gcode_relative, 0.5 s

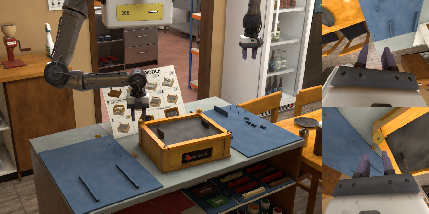R 276 -58 165, 0 -1 -100, 19 98 -1, 33. L 60 559 335, 1 0 -100, -19 -98 0, 36. Base. Camera 1774 -363 846, -89 24 -38, 26 97 0

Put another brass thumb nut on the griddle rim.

T1 G91 G1 X8.0 Y-4.8 Z-2.6 A0.1 B0.3 C20.1 S33.2
